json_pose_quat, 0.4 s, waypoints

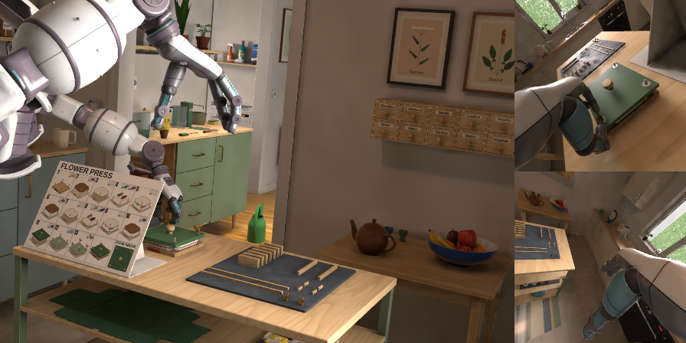R 393 -514 532, 1 -1 -100, 100 0 1, 119, tips 21 -14 152, 30 130 154, 6 130 155. L 565 445 56, 0 0 -100, -52 85 0, 19, tips 24 -31 134, 25 -85 135, 9 -56 79. Base. Camera 68 -1783 687, 34 92 -18, 94 -33 8
{"right": {"position": [0.393, -0.514, 0.532], "rotation": [0.007, 0.707, 0.707, 0.000], "gripper": 0.119, "thumb": [0.021, -0.014, 0.152], "index": [0.030, 0.130, 0.154], "middle": [0.006, 0.130, 0.155]}, "left": {"position": [0.565, 0.445, 0.056], "rotation": [0.001, 0.270, -0.963, 0.000], "gripper": 0.019, "thumb": [0.024, -0.031, 0.134], "index": [0.025, -0.085, 0.135], "middle": [0.009, -0.056, 0.079]}, "base": [0.000, 0.000, 0.000]}

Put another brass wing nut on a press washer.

{"right": {"position": [0.392, -0.514, 0.532], "rotation": [0.000, 0.707, 0.707, 0.000]}, "left": {"position": [0.564, 0.445, 0.056], "rotation": [0.001, 0.270, -0.963, -0.001], "gripper": 0.031, "thumb": [0.024, -0.021, 0.134], "index": [0.024, -0.093, 0.135], "middle": [0.009, -0.054, 0.087]}}
